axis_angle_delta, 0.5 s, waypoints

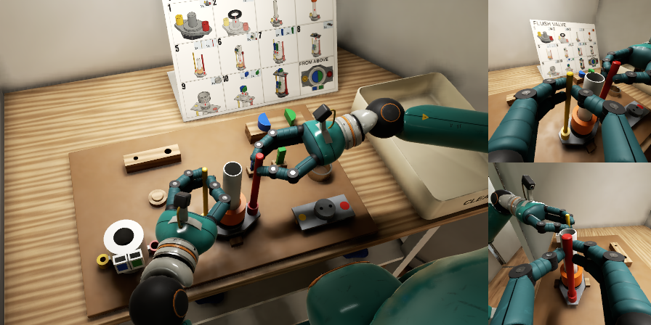R 412 -161 186, 44 87 -20, 89 -45 -1, 7, tips 0 -14 144, 12 9 146, -12 10 146. L 453 -65 185, 53 -82 -20, -84 -54 1, 1, tips 0 9 144, 12 -9 146, -12 -11 146. Base. Camera 145 207 770, 39 -47 -79, -72 -69 6

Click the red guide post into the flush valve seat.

right position: 0.0 0.0 -0.2; rotation: -0.76 0.54 0.37 0.2; gripper: 1.6; thumb: 0.0 -0.5 0.0; index: 0.0 0.5 0.1; middle: 0.0 0.5 0.1
left position: 0.0 0.0 -0.2; rotation: 0.60 0.79 -0.12 0.3; gripper: 0.9; thumb: 0.0 0.5 0.0; index: 0.0 -0.5 0.0; middle: 0.0 -0.5 0.0
